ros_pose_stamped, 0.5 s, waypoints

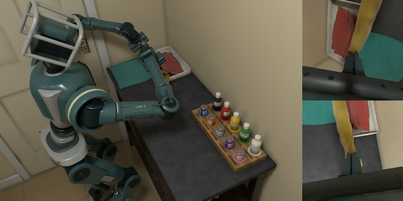R 526 -16 973, 47 25 -84, 88 -21 43, 2. L 568 167 977, 46 -2 -89, -87 20 -45, 2. Base. Camera -149 -1012 1897, 37 62 -69, 80 -59 -11
right_pose: {position: {x: 0.5257, y: -0.0163, z: 0.9733}, orientation: {x: 0.730, y: 0.624, z: 0.271, w: 0.062}}
right_gripper: {position: 0.0017}
left_pose: {position: {x: 0.5685, y: 0.1666, z: 0.9769}, orientation: {x: -0.612, y: 0.755, z: -0.155, w: 0.176}}
left_gripper: {position: 0.0017}
base: {forward: 0.0000, left: 0.0000, turn_left: 0.000}

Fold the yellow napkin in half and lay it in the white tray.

right_pose: {position: {x: 0.6034, y: 0.0181, z: 0.9741}, orientation: {x: 0.699, y: 0.623, z: 0.331, w: 0.116}}
right_gripper: {position: 0.0007}
left_pose: {position: {x: 0.6465, y: 0.2009, z: 0.9802}, orientation: {x: -0.604, y: 0.732, z: -0.209, w: 0.238}}
left_gripper: {position: 0.0006}
base: {forward: 0.0001, left: 0.0001, turn_left: 0.000}
